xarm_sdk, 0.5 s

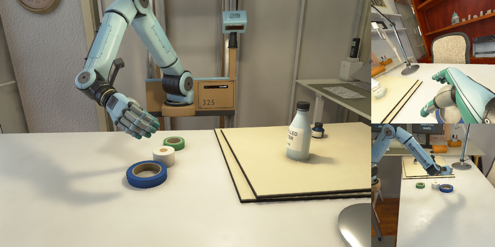R 806 -103 156, -3 82 -58, 97 15 17, 81, tips 15 1 126, 21 96 127, 4 99 125, -12 99 122, -28 99 105. Camera 1497 8 401, -94 -3 -34, -2 100 -3
arm.set_servo_cartesian([806.2, -102.8, 156.3, 163.7, -52.9, 111.9])
arm.set_gripper_position(719)
arm.move_thumb(15.0, 1.0, 126.1)
arm.move_index(20.7, 95.7, 126.9)
arm.move_middle(4.4, 98.8, 125.2)
arm.move_ring(-12.3, 98.9, 121.8)
arm.move_little(-28.0, 98.5, 104.9)

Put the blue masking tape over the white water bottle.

arm.set_servo_cartesian([816.3, -109.9, 132.6, 163.7, -53.0, 117.2])
arm.set_gripper_position(850)
arm.move_thumb(15.1, -20.8, 118.5)
arm.move_index(20.7, 111.2, 120.5)
arm.move_middle(4.4, 116.9, 119.2)
arm.move_ring(-12.4, 116.4, 115.6)
arm.move_little(-27.2, 110.7, 97.6)
